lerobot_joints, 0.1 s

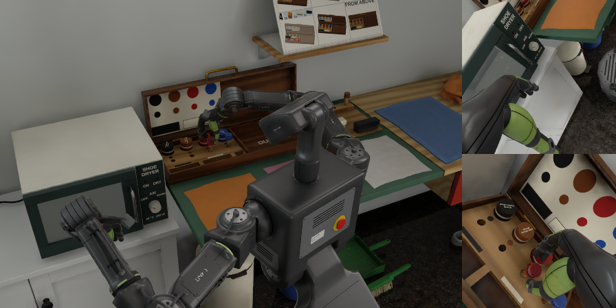R joints 95 30 -79 97 -117 84 -119, 555 -81 84, 1 0 -100, 100 8 1, 40, tips 15 19 124, 24 74 126, 6 74 126, -10 40 66, -22 39 59. L joints 89 115 -62 110 124 -93 -42, 236 473 122, -7 6 -100, -70 71 9, 96, tips 15 12 123, 21 -106 124, 4 -106 125, -13 -107 122, -28 -104 102. Torso joints 278. Base. Camera -673 814 1056, 64 -52 -57, -63 -78 0
{"right_j1.pos": 94.7, "right_j2.pos": 30.3, "right_j3.pos": -79.2, "right_j4.pos": 96.9, "right_j5.pos": -117.4, "right_j6.pos": 84.4, "right_j7.pos": -119.3, "right_grip.pos": 41, "right_thumb_x.pos": 15.0, "right_thumb_y.pos": 19.5, "right_thumb_z.pos": 124.5, "right_index_x.pos": 23.8, "right_index_y.pos": 74.0, "right_index_z.pos": 125.6, "right_middle_x.pos": 6.4, "right_middle_y.pos": 74.1, "right_middle_z.pos": 125.8, "right_ring_x.pos": -10.0, "right_ring_y.pos": 40.2, "right_ring_z.pos": 66.0, "right_little_x.pos": -21.6, "right_little_y.pos": 39.3, "right_little_z.pos": 59.2, "left_j1.pos": 89.2, "left_j2.pos": 114.6, "left_j3.pos": -61.9, "left_j4.pos": 109.9, "left_j5.pos": 123.6, "left_j6.pos": -92.7, "left_j7.pos": -42.0, "left_grip.pos": 100, "left_thumb_x.pos": 15.1, "left_thumb_y.pos": 12.0, "left_thumb_z.pos": 123.1, "left_index_x.pos": 21.1, "left_index_y.pos": -105.7, "left_index_z.pos": 124.2, "left_middle_x.pos": 4.0, "left_middle_y.pos": -106.2, "left_middle_z.pos": 125.3, "left_ring_x.pos": -12.5, "left_ring_y.pos": -106.9, "left_ring_z.pos": 121.5, "left_little_x.pos": -28.1, "left_little_y.pos": -104.4, "left_little_z.pos": 102.2, "t1.pos": 278.3, "forward.pos": 0.0, "left.pos": 0.0, "turn_left.pos": 0.0}

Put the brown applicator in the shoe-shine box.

{"right_j1.pos": 95.6, "right_j2.pos": 33.6, "right_j3.pos": -78.7, "right_j4.pos": 101.2, "right_j5.pos": -118.9, "right_j6.pos": 85.3, "right_j7.pos": -116.9, "right_grip.pos": 41, "right_thumb_x.pos": 15.4, "right_thumb_y.pos": 19.0, "right_thumb_z.pos": 124.5, "right_index_x.pos": 23.8, "right_index_y.pos": 73.8, "right_index_z.pos": 125.5, "right_middle_x.pos": 6.4, "right_middle_y.pos": 74.7, "right_middle_z.pos": 125.8, "right_ring_x.pos": -10.0, "right_ring_y.pos": 40.3, "right_ring_z.pos": 65.9, "right_little_x.pos": -21.4, "right_little_y.pos": 39.3, "right_little_z.pos": 59.2, "left_j1.pos": 89.2, "left_j2.pos": 114.6, "left_j3.pos": -61.8, "left_j4.pos": 110.0, "left_j5.pos": 123.6, "left_j6.pos": -92.7, "left_j7.pos": -41.9, "left_grip.pos": 100, "left_thumb_x.pos": 15.1, "left_thumb_y.pos": 12.0, "left_thumb_z.pos": 123.1, "left_index_x.pos": 21.1, "left_index_y.pos": -105.6, "left_index_z.pos": 124.2, "left_middle_x.pos": 4.0, "left_middle_y.pos": -106.2, "left_middle_z.pos": 125.3, "left_ring_x.pos": -12.5, "left_ring_y.pos": -106.9, "left_ring_z.pos": 121.5, "left_little_x.pos": -28.1, "left_little_y.pos": -104.4, "left_little_z.pos": 102.2, "t1.pos": 278.3, "forward.pos": 0.0, "left.pos": 0.0, "turn_left.pos": 0.0}
